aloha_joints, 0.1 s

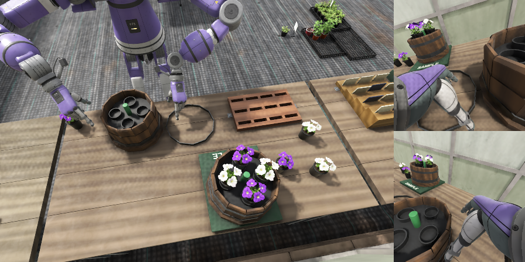R joints 78 70 -76 112 74 -42 40, 470 -203 202, -7 37 -93, 98 19 0, 71, tips 15 -12 123, 16 104 124, 6 43 74, -10 40 66. L joints 81 53 -108 122 12 -61 119, 414 124 72, 8 -31 -95, -97 -25 0, 71, tips 15 12 123, 16 -104 124, 6 -44 74, -10 -40 66. Torso joints 511. Base. Camera 1013 156 838, -51 7 -86, 17 98 -3
[1.413, 0.918, -1.893, 2.135, 0.208, -1.065, 2.076, 0.74, 0.015, 0.012, 0.123, 0.016, -0.104, 0.124, 0.006, -0.044, 0.074, -0.010, -0.040, 0.066, 1.362, 1.224, -1.318, 1.957, 1.291, -0.729, 0.704, 0.74, 0.015, -0.012, 0.123, 0.016, 0.104, 0.124, 0.006, 0.043, 0.074, -0.010, 0.040, 0.066, 0.511, 0.000, 0.000, 0.000]

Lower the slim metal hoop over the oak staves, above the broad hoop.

[1.413, 0.917, -1.893, 2.133, 0.210, -1.064, 2.076, 0.75, 0.015, 0.012, 0.123, 0.015, -0.106, 0.124, 0.006, -0.044, 0.074, -0.010, -0.040, 0.066, 1.361, 1.223, -1.319, 1.955, 1.292, -0.728, 0.702, 0.73, 0.015, -0.012, 0.123, 0.016, 0.105, 0.124, 0.006, 0.043, 0.075, -0.010, 0.040, 0.066, 0.511, 0.006, -0.011, 0.086]
